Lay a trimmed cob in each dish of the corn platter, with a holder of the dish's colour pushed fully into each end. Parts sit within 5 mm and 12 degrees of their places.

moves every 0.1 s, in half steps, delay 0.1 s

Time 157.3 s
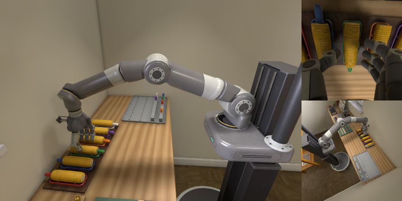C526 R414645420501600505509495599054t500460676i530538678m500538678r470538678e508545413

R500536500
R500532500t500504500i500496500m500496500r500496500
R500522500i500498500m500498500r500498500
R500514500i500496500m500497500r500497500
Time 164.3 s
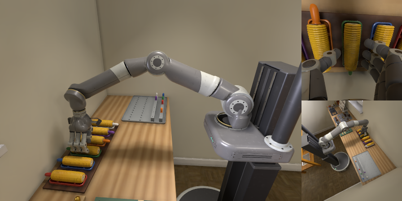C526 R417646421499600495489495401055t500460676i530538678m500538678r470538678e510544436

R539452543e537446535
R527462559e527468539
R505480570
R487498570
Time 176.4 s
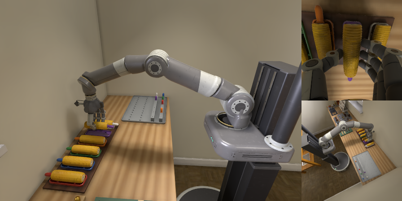C526 R419642462500600505509495599039t500468676i530529678m500529678r470529678e509543433

R502488500500454498500
R502494502500440498500
R502498500500426500500
R502498500500418500500
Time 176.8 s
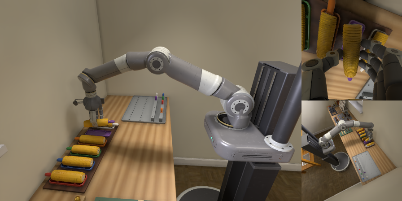C526 R419639462499600505475495597038t500468676i530529678m500529678r470529678e511540435

R502498500500414500500
R502498500498414500500
R502498500498414500500
R502498498500414500500
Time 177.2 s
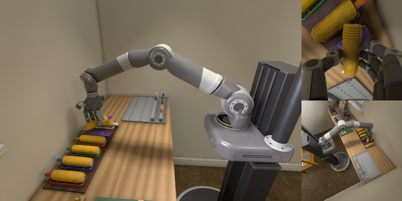C526 R419639462496600503421495562038t500468676i530529678m500529678r470529678e513538440

R502498498500414500500
R502498500500414500500
R504500502500412500500e507506532
R504500502500412500500
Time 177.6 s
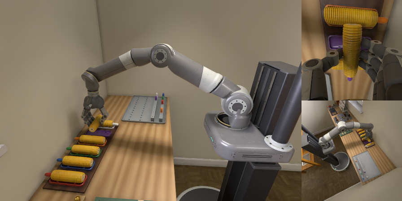C526 R419638462494600500400494500038t500468676i530529678m500529678r470529678e515537445

R502498502500414500500
R500496500500414500500
R502498500500414500500
R502500502500416500500
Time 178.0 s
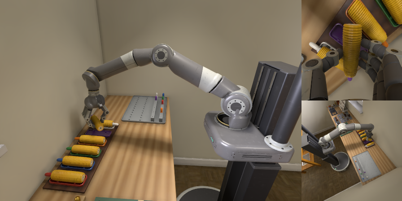C526 R420639462496600497422495437038t500468676i530529678m500529678r470529678e516539451

R502500500500422500500
R500500500500432500500
R500506500500448500500
R500514498500464500500
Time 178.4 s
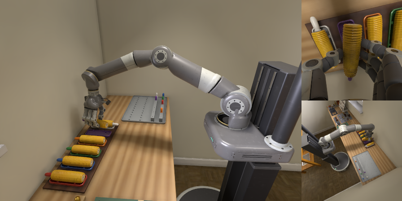C526 R420639462498600495471494404038t500468676i530529678m500529678r470529678e516542454

R500522498500480500500
R498526500500492500500
R500524500
R500518500
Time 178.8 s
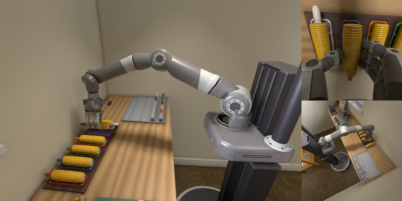C526 R420644462499600494489494401038t500468676i530529678m500529678r470529678e514546454

R500508500
R500500500502498500500
hold
R500498500500500500500
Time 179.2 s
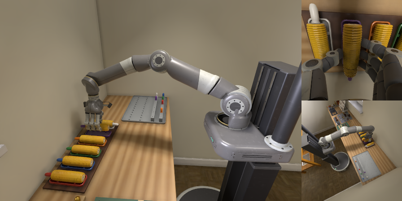C526 R420646462499600495490495401038t500468676i530529678m500529678r470529678e514547454

hold
hold
R502504500
R502510500
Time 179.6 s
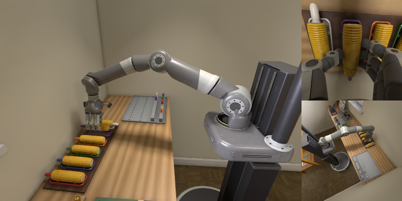C526 R420646463500600495490495401038t500468676i530529678m500529678r470529678e514547454

R502518500
R502522502
R502522502
R500518500500500500500t500508498i500495499m500497499r500495499
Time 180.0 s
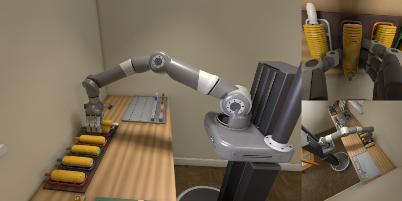C526 R420650463500600495490495401038t500468676i530529678m500529678r470529678e513549455

R500512500t500503500i500498500m500499500r500498500
R500508500t500499500i500501500m500501500r500501500
Rt500498500i500502500m500502500r500502500
Rt500497500i500503500m500503500r500503500
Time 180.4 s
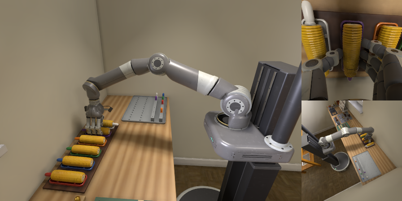C526 R420654463500600495490495401040t500466676i530530678m500530678r470530678e513551455

Rt500496500i500504500m500504500r500504500
Rt500494500i500507500m500506500r500506500
Rt500496500
hold
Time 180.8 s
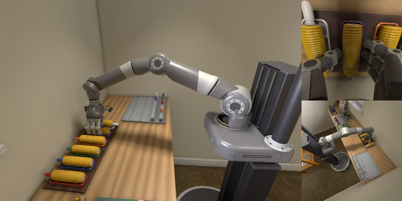C526 R420653463500600495490495401049t500462676i530534679m500535678r470535678e513551455

hold
R500492500m500501500
R500480500
R500464500
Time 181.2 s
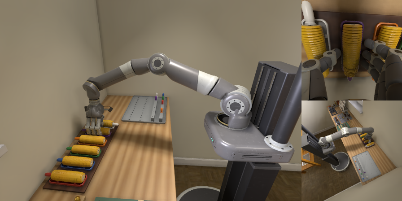C526 R420653463500600495490495401054t500460676i530538679m500538678r470538678e513550455

R506450502
R524442510
R542446523
R541452543
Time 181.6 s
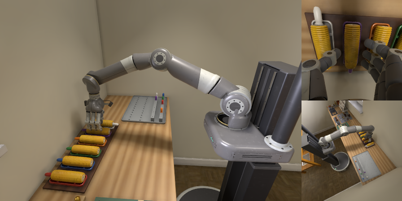C526 R422643464500600495490495401054t500460676i530538679m500538678r470538678e516543455

R527462559
R505480568
R487498570
R467520553
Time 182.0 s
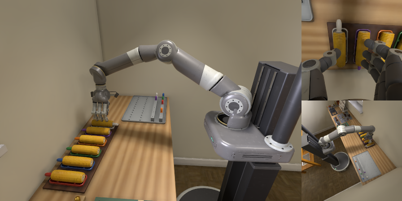C526 R428635476499600495490495401054t500460676i530538679m500538678r470538678e521538460

R457536533500500500500
R470538513
R490528506
R500512502
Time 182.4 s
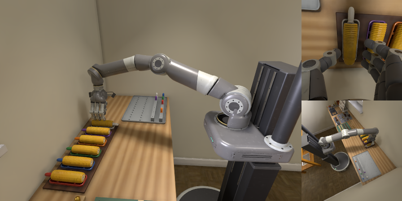C526 R421641484500600494490494401055t500460676i530538679m500538678r470538678e515553461

hold
R500502500
hold
hold
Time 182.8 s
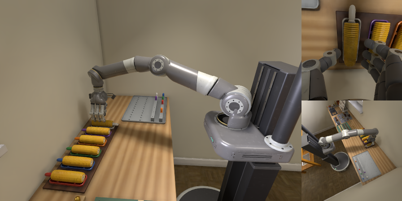C526 R421643484500600495490495401055t500460676i530538679m500538678r470538678e514554461

R500506500
R498516500
R498526500
R500532500
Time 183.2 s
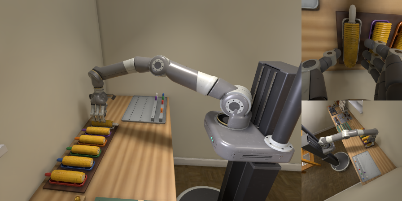C526 R421644484500600495490495401055t500460676i530538679m500538678r470538678e514555461

R500534500
R500532500t500503500i500496500m500496500r500496500
R500524500t500504499i500498499m500498499r500498499
R500514498t500504500i500496500m500497500r500497500
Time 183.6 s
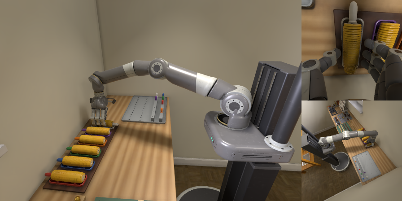C526 R421652484500600495490495401053t500461676i530538679m500537678r470537678e513558462

Rt500505500i500495500m500490500r500495500
R500502500t500505500i500494500r500491500
Rt500501500i500495500m500495500r500495500
Ri500495500m500501500r500499500
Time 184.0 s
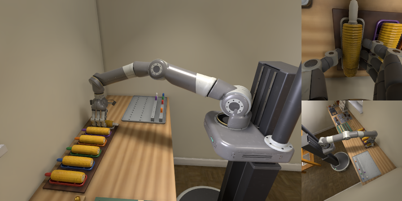C526 R421654484500600495490495401041t500465676i530532678m500530678r470531678e513559462

Rt500502500i500499500m500499500r500499500
Rt500507498i500499499m500496499r500497499
Rt500510498i500497499m500494499r500495499
R500498500t500511497i500495498
R500490500i500495499m500494499r500494499
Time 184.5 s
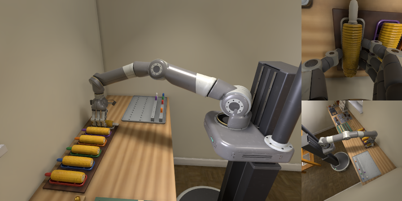C526 R421654484500600495490495401039t500467676i530530678m500529678r470529678e513559462

R500480500
R500466500
R500454500
R500450500500502500500
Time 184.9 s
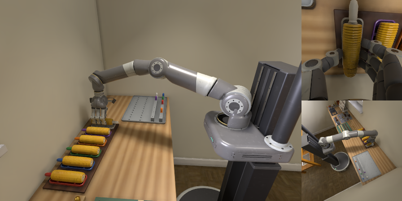C526 R421649484499600495490495401038t500467676i530529678m500529678r470529678e514557461

R502452500500504500500
R502462500500516500500e508480502
R502474500500530500500e504486504
R500486498500546500500
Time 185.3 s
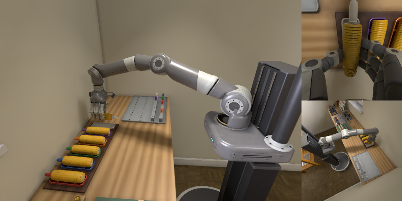C526 R421640484499600495481495402038t500467676i530529678m500529678r470529678e515552461

R500494498502560500500
R502498498502572498500
R502498500500582498500
R502498500500586500500
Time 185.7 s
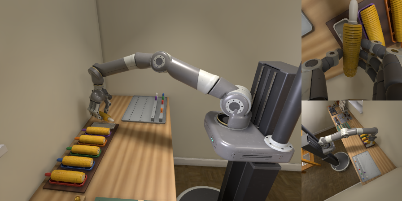C526 R421638484497600497437496423038t500467676i530529678m500529678r470529678e516549460

R504498500500586500500
R502498500500586498500
R500498498500588498500
R500500500500588498500
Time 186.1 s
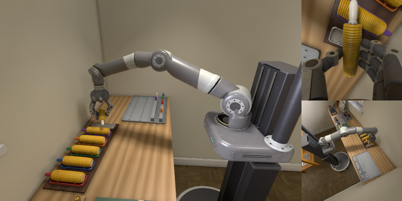C526 R422639484497600499402497479038t500467676i530529678m500529678r470529678e516546457

R502498500500586498500
R502498500500586498500
R502498498500586500500
R502498500500588500500
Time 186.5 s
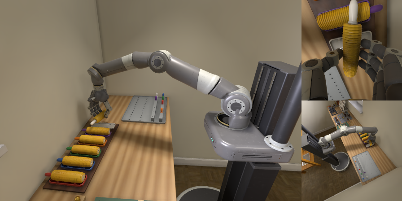C526 R422639484498600501410498544038t500467676i530529678m500529678r470529678e514546453

R502498502500588498500e494506492
R502500500498586498500
R502500500498584500500
R502496500500578500500
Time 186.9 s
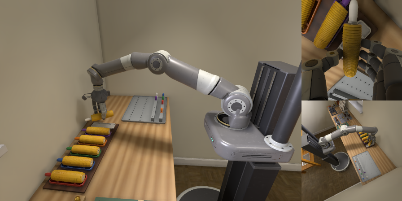C526 R422639484500600500458500591038t500467676i530529678m500529678r470529678e513546451

R502498500500566500500
R500506500500552500500
R500514500500536500500
R500522500500520500500
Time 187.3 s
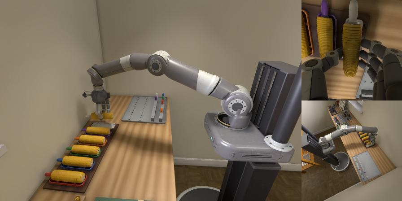C526 R422640484500600500503500600038t500467676i530529678m500529678r470529678e512547449

R500528498500508500500
R500524500
R502516500
R502506500
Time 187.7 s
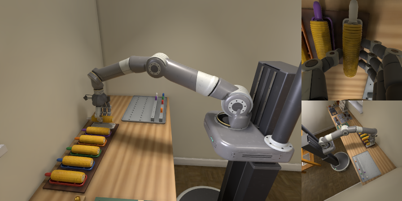C526 R422645484500600500510500600038t500467676i530529678m500529678r470529678e511550449

R500502500
hold
hold
R502502500500502500500
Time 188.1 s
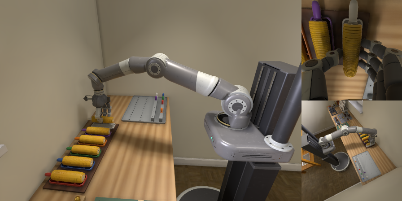C526 R422646484500600500509500600038t500467676i530529678m500529678r470529678e511550449

R502508500
R500518498
R500522498
R500522500
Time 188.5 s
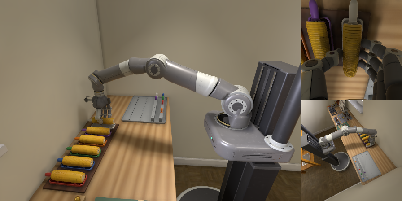C526 R422649484500600500510500599038t500467676i530529678m500529678r470529678e510551449

R500520502t500507499i500497500m500495499r500496499
R500514500t500502500i500499500m500498500r500499500
R500508500t500499500i500501500m500501500r500501500
Rt500498500i500502500m500502500r500502500
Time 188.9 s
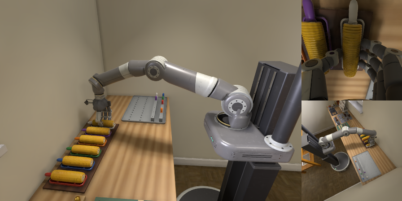C526 R422653484500600500510500599040t500466676i530529678m500529679r470529678e509554449

Rt500497500i500504500m500504500r500503500
Rt500496500i500505500m500504500r500504500
Rt500494500i500507500m500507500r500507500
hold
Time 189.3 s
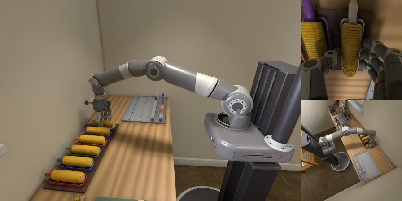C526 R422653484500600500510500599048t500462676i530534678m500533679r470533678e509554449

Rt500498500
R500498500
R500492500
R500482500
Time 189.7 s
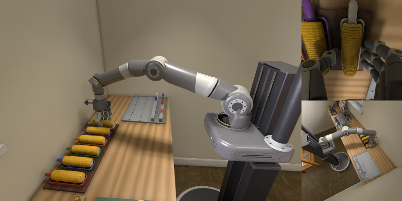C526 R422653484500600500510500599055t500459676i530538678m500538679r470538678e509554449

R502472498
R502466498
R500462500
R500464502
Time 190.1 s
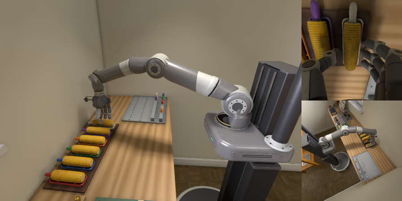C526 R423647484500600500510500599055t500459676i530538678m500538679r470538678e510550449

R500472500
R500480500
hold
R500498500
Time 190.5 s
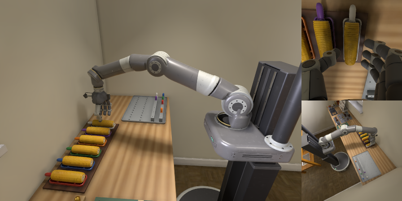C526 R422641484500600500510500599055t500459676i530538678m500538679r470538678e511548448

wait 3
Ri500501500r500501500
Rt500493503i500512502m500508502r500513502
Rt500475505i500537502m500525504r500536502
Rt500459502i500563492m500536502r500559495
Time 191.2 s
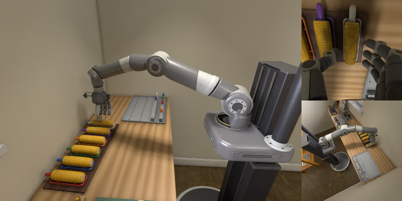C526 R422641484500600500510500599064t500455678i530546680m500543680r470546680e511548448

Rt500457497i500570477m500542497r500568479
Rt500472496i500545479m500529495r500548477
Ri500521486r500524484
Rt500491497i500509493r500511491
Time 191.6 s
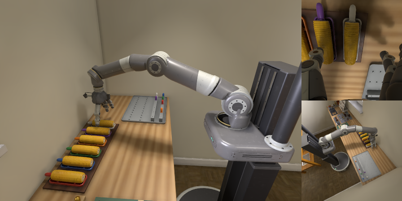C526 R422641484500600500510500599151t500413678i530618662m500587679r470618663e511548448

Rt500495498r500505496
Rt500502499m500496500
R508496500500498498500t500512500m500488500
R516492504502496496500m500488500
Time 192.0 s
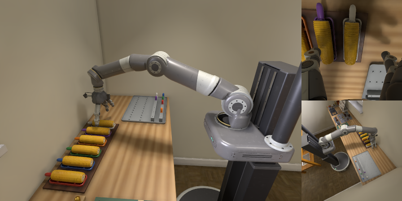C526 R423641484500600500510500599153t500411677i530625657m500587678r470625657e511548448

R530488515504490494500t500510499m500489500
R544486525506486492500t500508499m500489500
R557484541506480488500t500507500m500489500
R567484553508476484500t500506500m500489500
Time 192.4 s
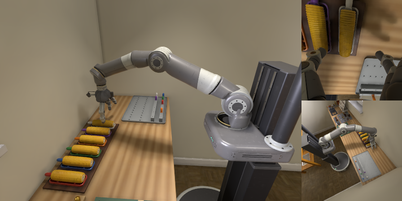C526 R430639489505600504501496600124t500424676i530625657m500570678r470625657e513543448

R575486568510472482500t500507500m500489500
R578486578510470480500t500507500m500489500
R580488582512470480500t500508500m500489500
R578490580512470480500t500509499m500488500e522478516
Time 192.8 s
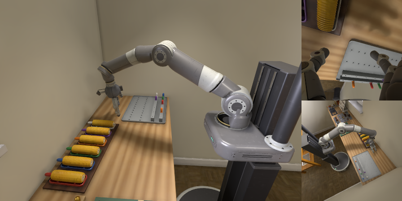C526 R447635504516598514478490597103t500431677i530625657m500557678r470625657e518536450

R576490582512470480500t500509499m500488500
R578492586512470480500t500509500m500488500
R578494588512470480500t500509500m500488500
R574496586512470480500t500510500m500488500
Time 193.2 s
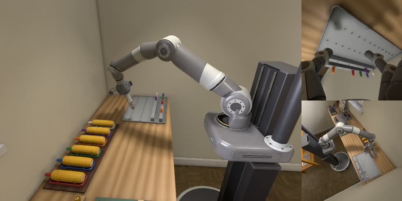C526 R465634523525593528454486588078t500441676i530625657m500542678r470625657e523531454

R572496585512470480500t500510500m500488500
R574498588512470480500t500511500m500487500
R572498587512470480500t500512500m500494500
R572500589512470482500t500512500m500495500
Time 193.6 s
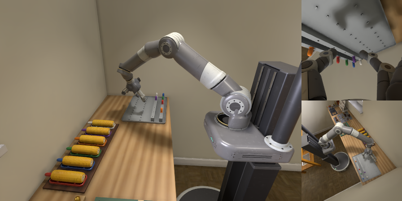C526 R481633543530586542433487573052t500453676i530625657m500528678r470625657e526528457

R570502589512470482500t500512500
R570504591512470482500t500512500
R566508591512470482500t500512500
R564512591512472482500t500502499i500499501m500495498r500499501
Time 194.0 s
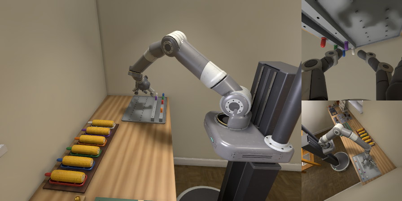C526 R497633564530577556417492555035t500467676i530625657m500525678r470625657e529527461

R556514587510476484500t500503500i500500499m500499500r500500501e509516534
R546516579508480488500t500503499i500499500m500497499
R533522565506486492500t500507499i500498502m500493498r500496503
R519526548504490496500t500501500i500503497m500501500r500499500
